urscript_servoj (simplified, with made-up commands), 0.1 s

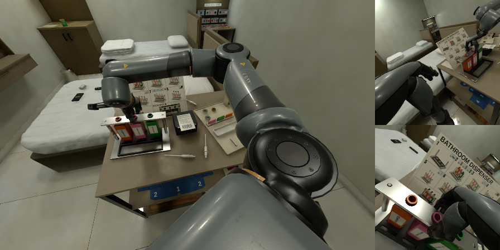R joints 87 57 -79 98 -119 83 -90, 593 -110 156, 0 1 -100, 88 -47 0, 39, tips 17 19 124, 26 74 125, 6 74 124, -14 43 56. L joints 54 64 -12 70 105 -95 -24, 617 356 304, -16 -30 -94, -68 72 -11, 96, tips 17 13 122, 29 -106 123, 6 -107 125, -18 -107 121. Torso joints 611. Base. Head -38 48. Camera 113 -49 564, 53 -41 -74, -62 -79 0
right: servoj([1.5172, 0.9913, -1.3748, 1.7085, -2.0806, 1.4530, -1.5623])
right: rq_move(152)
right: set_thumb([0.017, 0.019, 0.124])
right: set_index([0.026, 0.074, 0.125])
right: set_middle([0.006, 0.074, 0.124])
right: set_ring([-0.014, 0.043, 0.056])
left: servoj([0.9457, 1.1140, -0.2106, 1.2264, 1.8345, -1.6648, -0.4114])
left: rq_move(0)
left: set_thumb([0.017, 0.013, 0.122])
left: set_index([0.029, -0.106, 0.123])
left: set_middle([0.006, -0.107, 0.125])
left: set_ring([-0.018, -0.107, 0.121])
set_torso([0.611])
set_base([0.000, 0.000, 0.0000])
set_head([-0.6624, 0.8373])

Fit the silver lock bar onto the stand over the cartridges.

right: servoj([1.5143, 0.9892, -1.3767, 1.7075, -2.0841, 1.4509, -1.5593])
right: rq_move(191)
right: set_thumb([0.019, 0.037, 0.120])
right: set_index([0.025, 0.065, 0.123])
right: set_middle([0.006, 0.065, 0.122])
left: servoj([0.9445, 1.1148, -0.2098, 1.2280, 1.8351, -1.6646, -0.4108])
set_base([0.000, 0.000, 0.0004])
